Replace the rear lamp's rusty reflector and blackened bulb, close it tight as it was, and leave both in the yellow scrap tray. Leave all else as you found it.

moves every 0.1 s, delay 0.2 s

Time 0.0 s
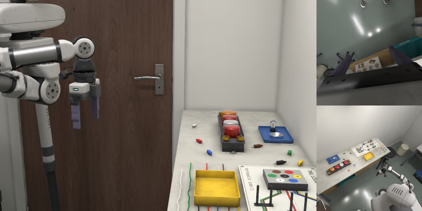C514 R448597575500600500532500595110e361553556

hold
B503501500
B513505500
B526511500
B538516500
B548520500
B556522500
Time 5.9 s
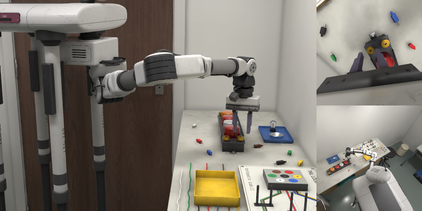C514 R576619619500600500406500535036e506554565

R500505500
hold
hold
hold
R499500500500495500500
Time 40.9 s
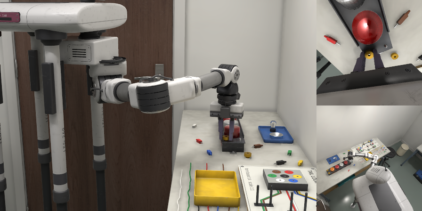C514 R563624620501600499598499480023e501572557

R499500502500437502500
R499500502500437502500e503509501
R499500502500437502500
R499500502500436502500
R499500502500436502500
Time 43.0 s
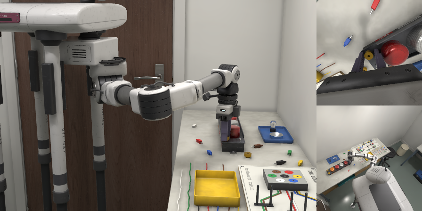C514 R563625621500600499550501587030e502577557

R500500499500563499500
R500500500500563499500e499495500
R500500500500563499500
R500500500500563500500
R500500500500563500500
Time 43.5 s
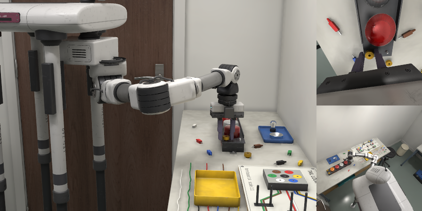C514 R563624620500600500600500494030e501573557

R501499500499562499500
R500499500499562499500
R500500500500563499500
R500500500500563499500
R500500499500563500500
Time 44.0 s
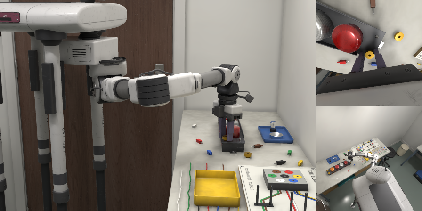C514 R563624620500600500549500413030e501567558

R500500499500563500500
R501500499499563499500
R501499500499563499500e499488503
R500500500500563499500
R500500500500563499500
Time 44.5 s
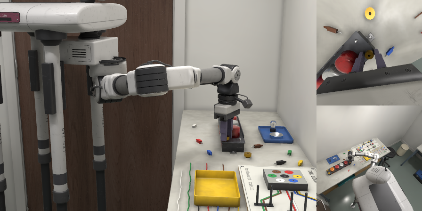C514 R563624620500600500434500425030e499560559

R500499499500562499500
R500499500500558500470
R500500500500538500500
R501500500500511500500
R500500500500478500500
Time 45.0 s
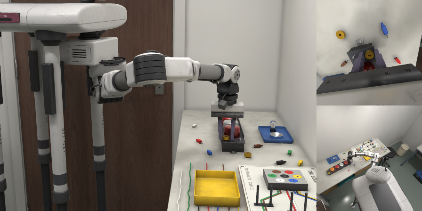C514 R563624620500600500402500520030e498553561

R501500500500452500500
R501500500500439501500
R501500500501436501500e503520495
R501501500501436501500
R500501500500436501500
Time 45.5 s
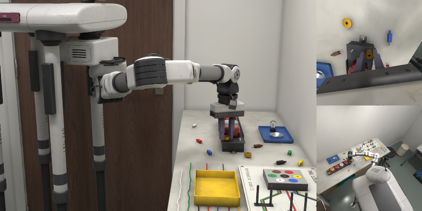C514 R563624620500600500408500461023e499555560

R500501500500437501500
R500501500500437501500
R500501500500437501500e503516498
R500501500500436501500
R500501500500437501500
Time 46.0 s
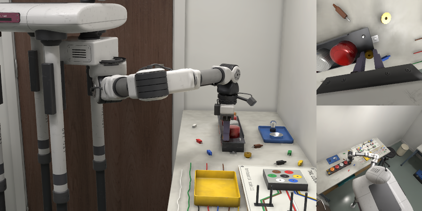C514 R563624620500600500494500400023e500563558

R500501500500437501500
R500501500500437501500
R500501500500436501500
R500501500500437501500e503513500
R500501500500437502500
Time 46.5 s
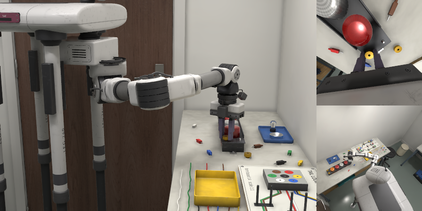C514 R563624620501600500587499451023e501569557

R500501500500437502500
R500501500500437502500
R501501500500437501500
R501501500500436501500
R501501500500436501500e503512501
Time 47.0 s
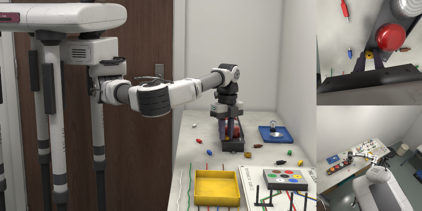C514 R563624620501600500582500557023e501574557

R501501500500437502500
R501501500500437501500
R501501500500441501510
R501501501500461500507
R501501501500484500500
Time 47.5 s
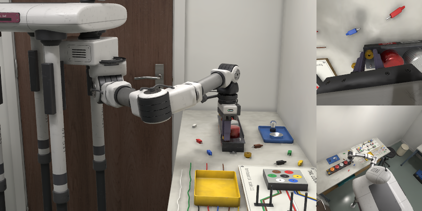C514 R563624620500600500485500599023e502579557

hold
hold
hold
hold
hold
hold
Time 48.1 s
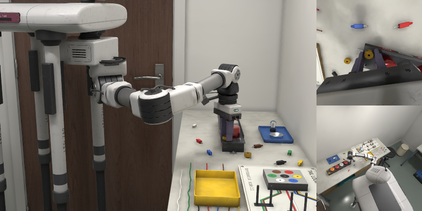C514 R564624620500600500462500592030e502580557

R500500500500525500500
R500500500500549500500
R500500499500562499500
R500500500499563499500
R500500500499563500500e500494500
R500500500500563500500
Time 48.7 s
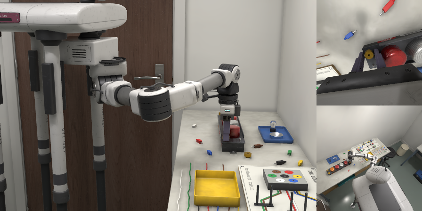C514 R564624620501600500527500596030e502578557

R500500500500563499500
R500500500500563499500
R500500500500563499500
R500500499500563499500
R500499500499563500500
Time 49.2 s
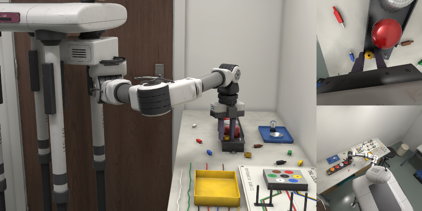C514 R564624620500600500598500518030e501574557

R500499500499563500500e500492501
R500500500500563499500
R500501500500563499500
R500500500500563499500
R500499500499563499500
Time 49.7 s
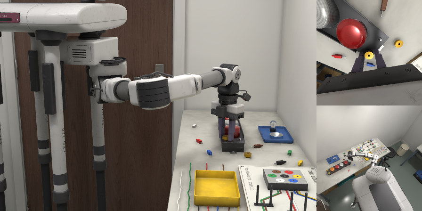C514 R563624620500600500560500420030e501569558

R500500500499563499500
R500500500500563500500
R500500500500563500500
R500499499500563499500
R500500500500563499500e498487503
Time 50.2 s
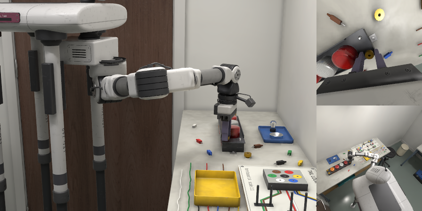C514 R563624620499600500454500411030e500562558

R500500500500563499500
R501500500500563499500
R500499500500559500470
R500499500500538500500
R500500500500511500500
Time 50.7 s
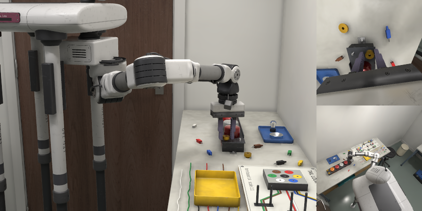C514 R564624620500600500400500502030e499555560

R500501500500478500500e501510497
R501501500500452500500
R501501500500439501500
R501501500500436501500
R501501500500436501500
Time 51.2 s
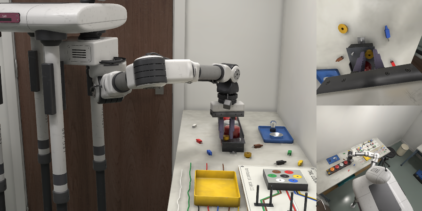C514 R563624620500600500402500482023e498555560

R501501500500436501500e503518496
R501501500500436501500
R501501500500436501500
R501501500500436501500
R500501500500436501500
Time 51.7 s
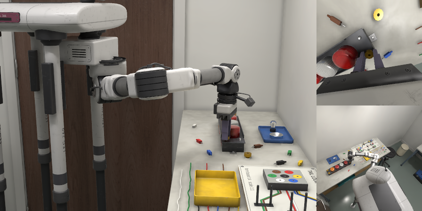C514 R563624620500600500473500404023e500563558

R500501500500436501500e503515499
R500501500500435501500
R501501500500435501500
R501501500501436501500
R500501500501437501500
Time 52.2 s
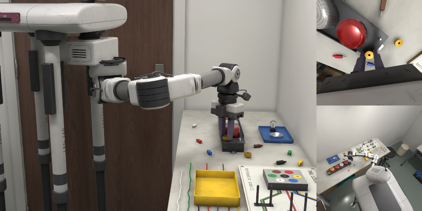C514 R563624620500600500575500434023e501569557

R500501500501436501500
R500501500500436501500
R500501500500437501500e502511500
R500501500500437502500
R500501500500437502500
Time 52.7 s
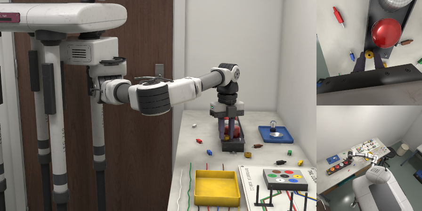C514 R563624620501600500592499539023e501573557

R500501500500437502500
R500501500500437501500
R500501500500437501500e503511501
R500501500500441501510
R500501501500461501507
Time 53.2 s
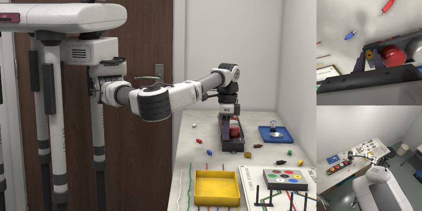C514 R563624620501600500506500600023e502578557

R501501501500483501500
hold
R500500500
hold
hold
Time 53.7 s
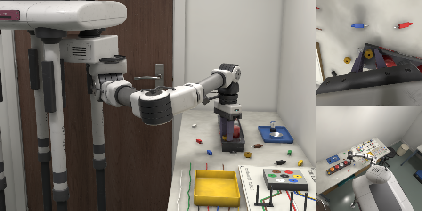C514 R564624620500600500460500592030e502580557

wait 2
R500500499500525499500
R500500499499550499500
R500500500499562500500
R500500501500563500500
R500500500500563499500
